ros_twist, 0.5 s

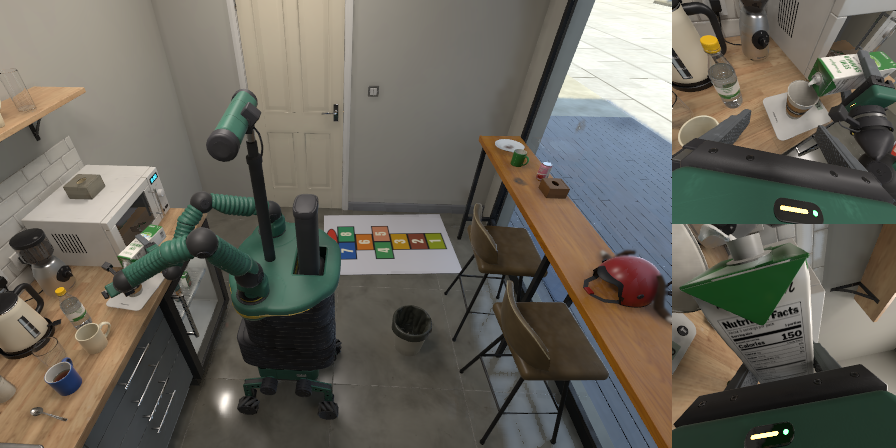R 617 -20 1089, 79 -62 0, 0 0 100, 67. L 552 251 1110, 55 -47 -69, -65 -76 0, 110. Base. Camera -324 1136 2176, 4 -78 -63, -100 -6 0

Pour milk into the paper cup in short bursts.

right_twist: {linear: {x: 0.001, y: 0.000, z: 0.005}, angular: {x: -0.03, y: 0.00, z: 0.00}}
right_gripper: {position: 0.057}
left_twist: {linear: {x: 0.000, y: 0.000, z: 0.000}, angular: {x: 0.00, y: 0.00, z: 0.00}}
left_gripper: {position: 0.110}
cmd_vel: {linear: {x: 0.000, y: 0.000}, angular: {z: 0.000}}
